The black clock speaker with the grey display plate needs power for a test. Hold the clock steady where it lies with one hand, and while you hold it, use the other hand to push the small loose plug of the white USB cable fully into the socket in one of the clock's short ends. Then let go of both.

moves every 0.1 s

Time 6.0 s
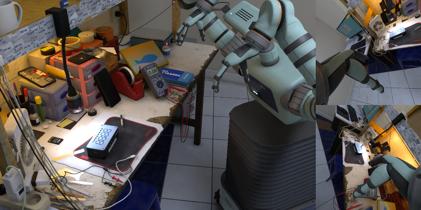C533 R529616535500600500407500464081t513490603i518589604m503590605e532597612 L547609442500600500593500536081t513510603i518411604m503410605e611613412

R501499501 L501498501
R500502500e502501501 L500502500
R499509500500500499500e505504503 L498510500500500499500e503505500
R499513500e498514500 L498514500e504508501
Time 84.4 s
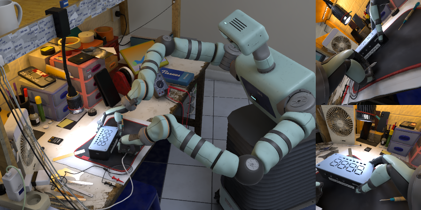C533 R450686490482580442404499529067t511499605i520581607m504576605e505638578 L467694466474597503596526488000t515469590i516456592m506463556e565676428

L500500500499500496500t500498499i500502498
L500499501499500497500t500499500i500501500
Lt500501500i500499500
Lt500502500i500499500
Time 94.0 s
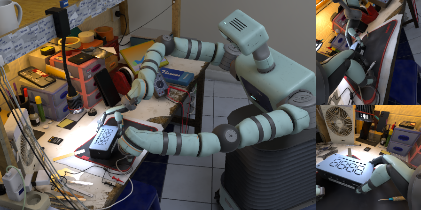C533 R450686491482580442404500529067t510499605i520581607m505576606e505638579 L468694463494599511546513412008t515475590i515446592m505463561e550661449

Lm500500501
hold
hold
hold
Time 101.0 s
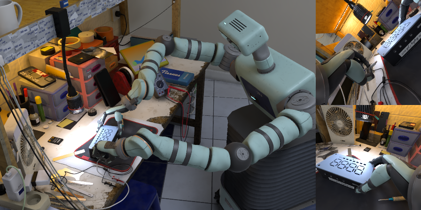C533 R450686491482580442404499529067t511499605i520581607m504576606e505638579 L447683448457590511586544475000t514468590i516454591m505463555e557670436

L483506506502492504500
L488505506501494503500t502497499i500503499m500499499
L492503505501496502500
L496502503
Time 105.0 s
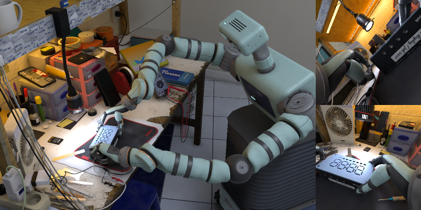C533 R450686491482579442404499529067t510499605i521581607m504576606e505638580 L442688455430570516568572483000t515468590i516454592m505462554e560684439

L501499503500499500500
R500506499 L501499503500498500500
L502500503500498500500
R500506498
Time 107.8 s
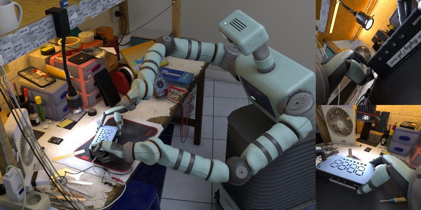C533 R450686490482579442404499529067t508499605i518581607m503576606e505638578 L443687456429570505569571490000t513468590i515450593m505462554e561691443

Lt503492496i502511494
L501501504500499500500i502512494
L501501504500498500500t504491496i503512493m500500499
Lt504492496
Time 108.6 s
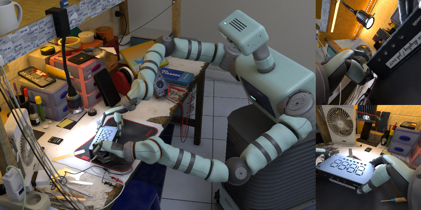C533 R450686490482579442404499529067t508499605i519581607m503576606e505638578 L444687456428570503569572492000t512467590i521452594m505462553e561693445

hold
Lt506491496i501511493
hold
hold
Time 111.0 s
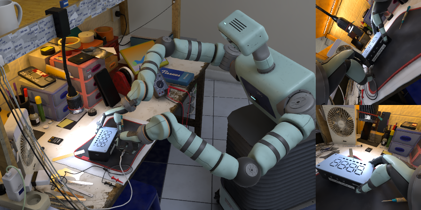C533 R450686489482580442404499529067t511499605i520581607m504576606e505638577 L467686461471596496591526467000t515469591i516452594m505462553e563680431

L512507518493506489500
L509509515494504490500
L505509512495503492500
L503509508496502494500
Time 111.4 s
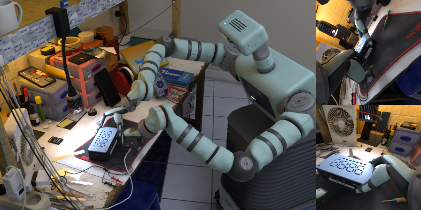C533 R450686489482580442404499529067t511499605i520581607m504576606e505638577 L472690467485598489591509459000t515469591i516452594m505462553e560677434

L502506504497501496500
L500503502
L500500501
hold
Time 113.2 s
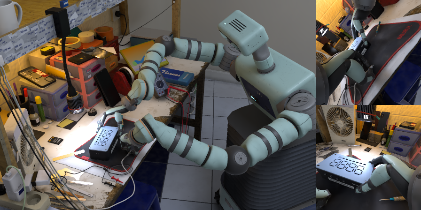C533 R450686491482580442404499529067t511499605i521581607m504576606e505638579 L471693468499600508580505440000t515469591i516451594m505462553e557675439

Lt500501500i500499500
L500500500t500502500i500499500
Lt500503500i500498500
Lt500503500i500497500
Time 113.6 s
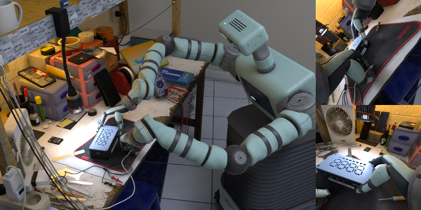C533 R450686491482580442404499529067t510499605i520581607m504576606e505638579 L471693468500600508580505440002t515471591i516450594m505462553e557675439

Lt500504500i500495500
Lt500502500m500500502
Li499498499m500501505
Li499501499m500500505
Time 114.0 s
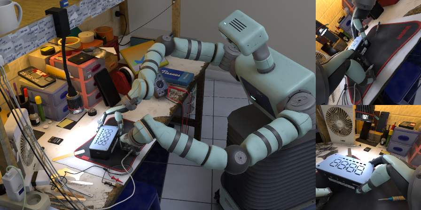C533 R450686491482580442404499529067t510499605i520581607m504576606e505638579 L471693468499600508580505440006t515473591i515446593m505463556e557675439

Li499501499m500500505
Li500501499m500500504
Lt499500500m500501504
Lm500500502
Lm500500501
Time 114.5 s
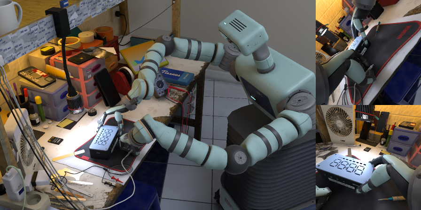C533 R450686491482580442404499529067t510499605i520581607m504576606e505638579 L471693468499600508580505440005t515473591i515447592m505464562e557675439

hold
hold
L501499500
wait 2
L501496499497495496500t500498500i500502500
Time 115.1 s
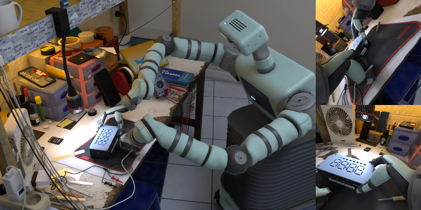C533 R450686491482580442404499529067t510499605i520581607m504576606e505638579 L472693468500600507581504441005t514473591i515447592m505464562e557675439

Ri496470500m501489498 L502492498494491493500t500499499i500502499
L504493498493490492500t500499500i500502500
L506496498494491493500t500499499i500502499
L505499499496495496500t500499500i500501500
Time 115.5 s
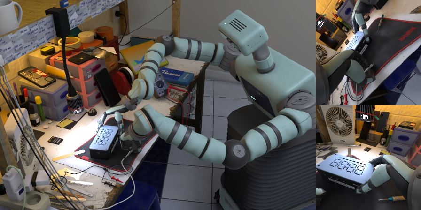C533 R450686491482580442404499529067t510499605i520581607m505576606e505638579 L473691467510599499587491452003t514472590i515449591m505464562e555670439

L503501500i500502499
L502501499t500500501i500500501
L503501498
L503501499
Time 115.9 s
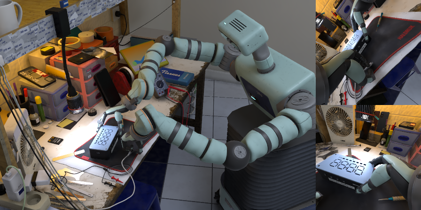C533 R450686491482580442404499529067t510499605i520581607m505576606e505638579 L475692466511599498588489453002t514472591i515450592m505464562e556670438

L502502499i500499500
L502502499
hold
L501500500
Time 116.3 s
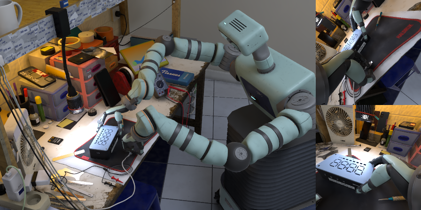C533 R450686491482580442404499529067t510499605i520581607m505576606e505638579 L475692466511599498588489453003t514472591i515449592m505463562e557671438

hold
hold
hold
L493498499
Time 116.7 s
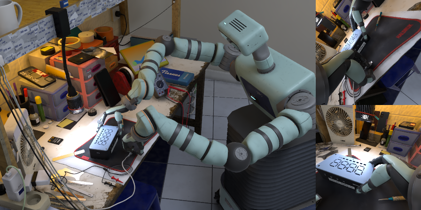C533 R450686491482580442404499529067t510499605i520581607m505576606e505638579 L475692466511599498588489453003t514472591i515449592m505463562e557671437

L487498498501499501500
L488503498
L492506498t500497500i500503500
L497505499t500495500i500505500
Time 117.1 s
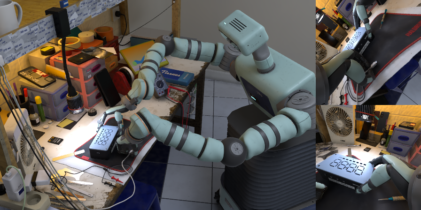C533 R450686491482580442404499529067t510499605i520581607m505576606e505638579 L470694465510599499588490454001t514471591i515451592m505463562e554669441

L500504499
Lt500496500i501505500
Lt500501499i500501500
Lt500499498i500502499
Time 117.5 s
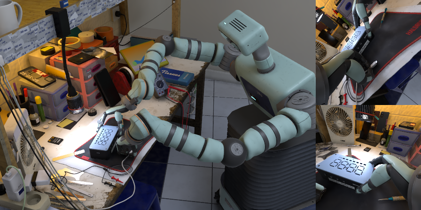C533 R450686491482580442404499529067t510499605i520581607m505576606e505638579 L470694465510599499588491454000t514468591i516454592m505463562e554670441

Lt501497497i501503497m500500498
Li501503498m500500497
hold
L500499501t500497499m500500497
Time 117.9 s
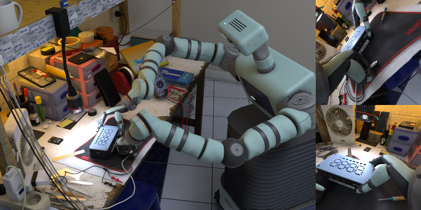C533 R450686491482580442404499529067t510499605i519581607m505576606e505638579 L470694464510599499588490454000t515468590i516454591m505463559e554670441

L500497500500500501500
L500494499501499502500i500503499m500500497
L499490498501498504500t501496499i500504499
L498487496502497506500m500500497
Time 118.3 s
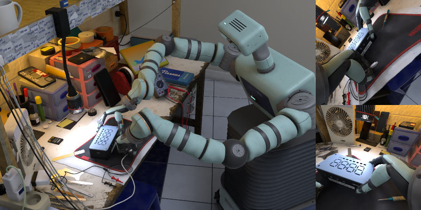C533 R450686491482580442404499529067t510499605i519581607m505576606e505638579 L470691464505600500589495455000t515467590i516454592m505463556e555670440

L495485492503496508500i501504498
L491486488503495509500t501496498i501505497m500500498
L487489484503494511500m500499498
L483492480503494512500
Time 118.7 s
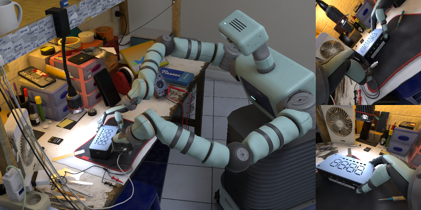C533 R450686491482580442404499529067t510499605i519581607m505576606e505638579 L464686458490599505592511463000t515467590i516455592m505463553e557670437

L480495478503494512500
L479496480504493512500
L478498484504493513500
L476500489503494512500
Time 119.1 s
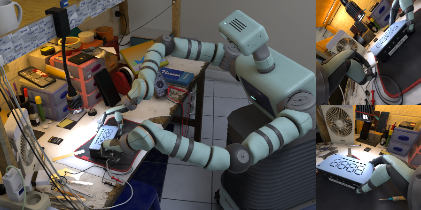C533 R450686491482580442404499529067t510499605i519581607m505576606e505638579 L454684449471595508592530473000t515467590i516455592m505462553e557671437

L476504498502495510500
L478506505502496508500
L482506508501497506500
L486505508501497504500
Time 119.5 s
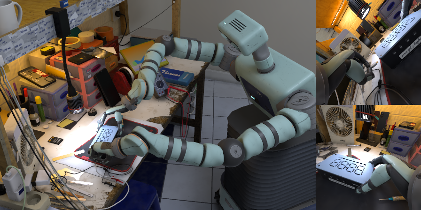C533 R450686491482580442404499529067t510499605i519581607m505576606e505638579 L444687451461592509589540479000t515467590i516455592m505462553e554671443

L491503506501498503500
L495501504500499502500
hold
hold
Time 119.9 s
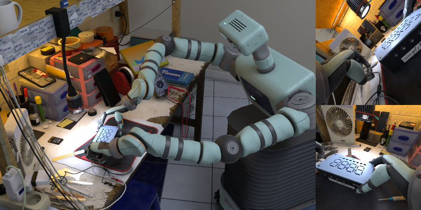C533 R450686491482580442404499529067t510499605i519581607m505576606e505638579 L442687452459591509589542481000t515467590i516455592m505462553e552670446

L501500501
hold
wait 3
L502500501
hold
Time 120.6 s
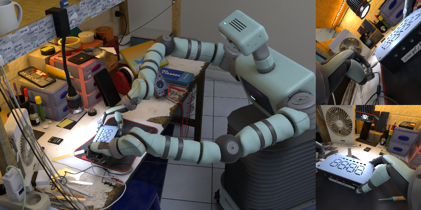C533 R450686491482580442404499529067t510499605i519581607m505576606e505638579 L442687452459591509589542481000t515467590i516455592m505462553e552670446

hold
L503499501503501501500
L503499501506502502500
L503500500507502502500
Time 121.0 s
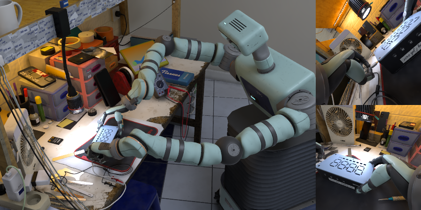C533 R450686491482580442404499529067t510499605i519581607m505576606e505638579 L442687452457589513588544481000t515467590i516455592m505462553e552671446

L503500501506502501500
L503500503504502501500
L502499504
L502499505501500500500
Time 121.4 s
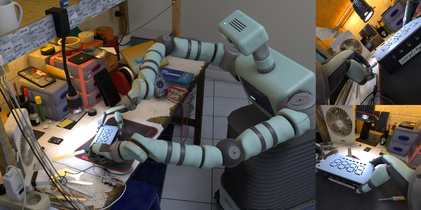C533 R450686491482580442404499529067t510499605i519581607m505576606e505638579 L443687453456588520586547482000t515467590i516455592m505462553e553673445

L503499506
L503500504
R500506499 L502500503500499500500
L502499504500498500500
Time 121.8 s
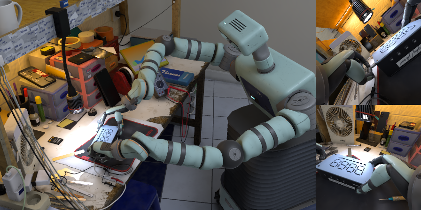C533 R450686491482580442404499529067t509499605i519581607m505576606e505638579 L443687455456588520587547483000t515467590i516455592m505462553e554674445

L502499504500498500500
L502500504
R500507498
hold
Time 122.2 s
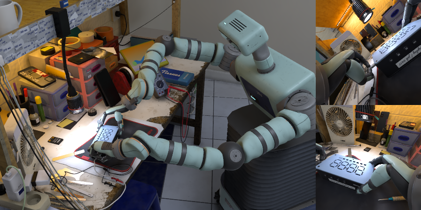C533 R450686491482580442404499529067t508499605i519581607m504576606e505638579 L444687455456588519587547485000t514467590i516454592m505462553e554675444

Rt506546496i498471500m499489499
Lt501497499i501506496
L501499503502499499500
R500507497 L501499504503499499500
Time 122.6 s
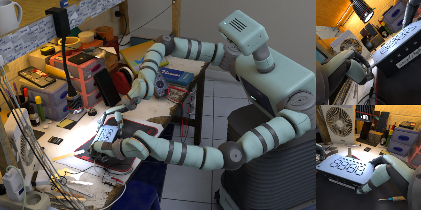C533 R450686491482579442404499529067t509499605i520581607m503576606e505638579 L444687455456588521587547487000t514467590i516454592m505462553e554675444

R500507496 L502500504503500499500
R499507495
R499507495 L501500505501499500500
R500507494 L501499506501499500500
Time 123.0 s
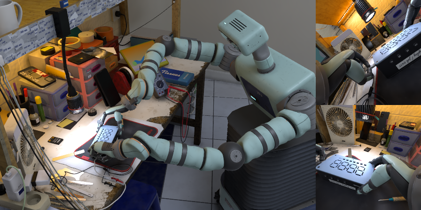C533 R450686491482579442404499529067t507498605i519581607m503576606e505638579 L444687455457587522588546489000t514467590i516454592m505462553e554676444

hold
Lt501496498i501505497
L501500506500500500500
hold
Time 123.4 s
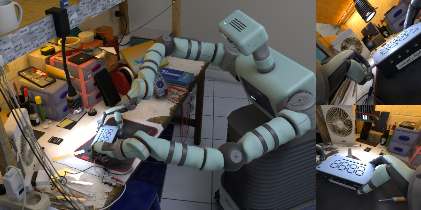C533 R450686491482579442404499529067t507499605i519581607m503576606e505638579 L444687455457587523588546490000t514466590i515454592m505462553e554676444

hold
R500507494 L501500506501500500500
R500507493 L502500507502499499500
R500507492 L502500508502499499500
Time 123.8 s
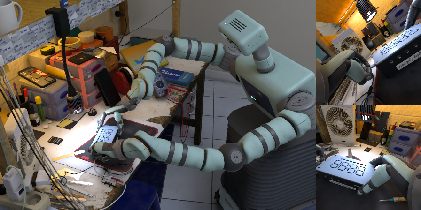C533 R450686491482579442404500529067t506499604i519581607m503576606e505638579 L444687455457587524589546492000t514466590i515453592m505462553e555676443

R500508492 L502500508502499500500
R500508491 L501500509502499500500
R500508491 L501500510501499499500
R500508491
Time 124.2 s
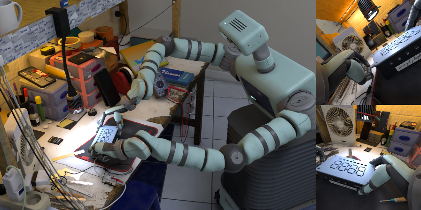C533 R450686490482579442404500529067t504499604i518581607m502576606e505638578 L445688455457587524589545495000t513465590i515452592m505462553e555677443

hold
hold
R501507494 L500499508
R501506496 L499499507
R501505498 L499499506
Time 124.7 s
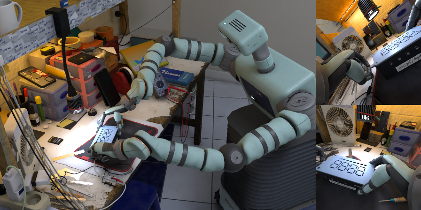C533 R450686491482579442404500529067t506499604i519581607m503576606e505638579 L444688455457587525589545495000t513465590i515453592m505462553e555676443

R502504500e500501494 L499499504
R502503500 L499499503
R502503501t504535499i498478501m500492499 L500499501t501497499i501505498
Rt500512502i499493502m500497500 Lt500499500i500501500
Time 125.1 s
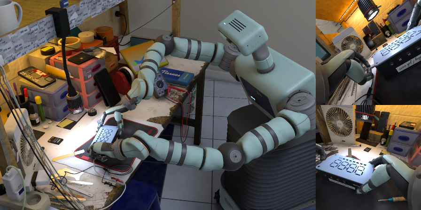C533 R450686491482579442404499529068t509498605i520581607m503576606e505637579 L443687455457587525589545495000t514466590i515454592m505462553e554676444

Rt498500500i500501500m500501500 Lt499500500i500499500
R501502500t498499500m500501500 Lt500501500i500498500
Rt499500500i499500500m500502500 Lt500502500i500497500
Rt499500500m500502500 Lt500503500i499497500
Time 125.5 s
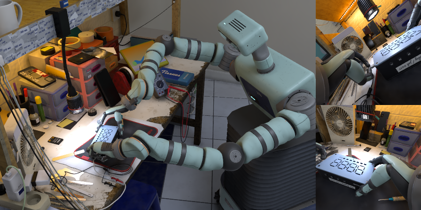C533 R450686491482580442404499529076t508493604i520584606m503579606e505637579 L443687456457587524589545495000t513467590i515451592m505462553e554676444

Rt500499500i499500500m500507500 Lt500506500i499494500m500500501
Rt503497499i498502499m500511499 L502499501t500507500m500501505
Rt505497499i497504498m500509499 Lt501506500m500500505
Rt505498500i497505498 Lm500500505
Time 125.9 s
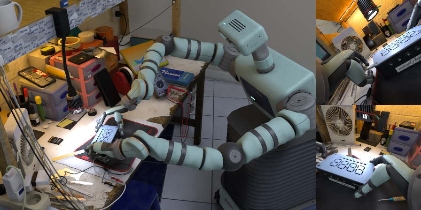C533 R450687491482580442404499529081t511489603i518586605m503589605e505637579 L443687456457587524589545495007t514474590i514446592m505463557e554676444

R501500501t505499500i497505498 Lt501502501m500500505
R502496503i498506498 L504495499
R503491506t502500500i499505498 L507490498m500500503
R505484511t499501500i501502499 L510483497
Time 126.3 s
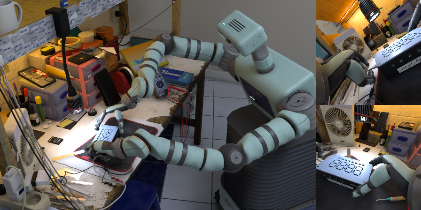C533 R450685492482580443404499529081t515488603i516591604m503590605e505636581 L444686455457587524589545495008t514475591i514446592m505463561e555676443

R506477515i502499500 L513477495
R506469517i501498501 L517471492
R507464518t499500500i501499501 L520467490
R506463515e506484513 L521466489
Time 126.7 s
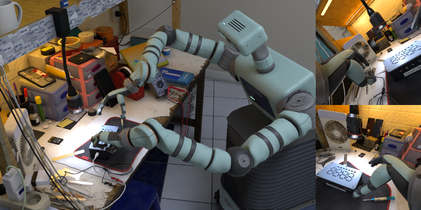C533 R453671500482580442404499529081t513489603i518590604m503590605e507630589 L452672451457587524589545495009t514476591i514446592m505463562e558673436

R504464511e507485507 L520468490e503493494
R503472508 L516476492e505491489
R502483505 L510486495
R501491502 L504493497
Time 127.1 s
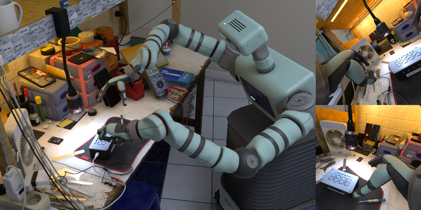C533 R454660503482580442404500529081t513489603i518589604m503590605e510625593 L457663448457587524589545495009t514476591i514445592m505463562e561670430

hold
L502498501
L502498501
hold
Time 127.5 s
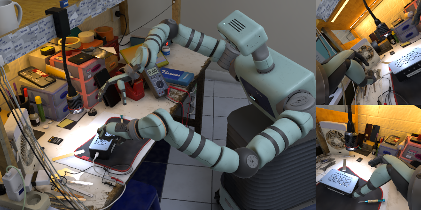C533 R454660503482580442404499529081t513489603i518589604m503590605e510624593 L457663448457587524589545495009t514476591i514445592m505463562e561669430

R501499500
hold
hold
hold
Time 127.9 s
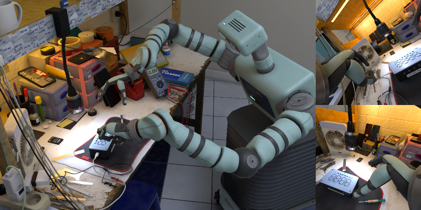C533 R454660503482580442404499529081t513489603i518589604m503590605e510624593 L457663448457587524589545495009t514476591i514445592m505463562e561669430

hold
hold
hold
hold
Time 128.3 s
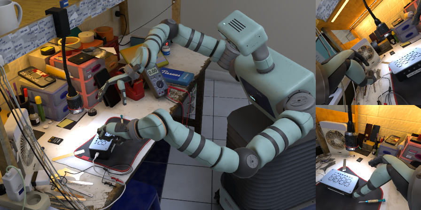C533 R454660503482580442404499529081t513489603i518589604m503590605e510624593 L457663448457587524589545495009t514476591i514445592m505463562e561669430

done
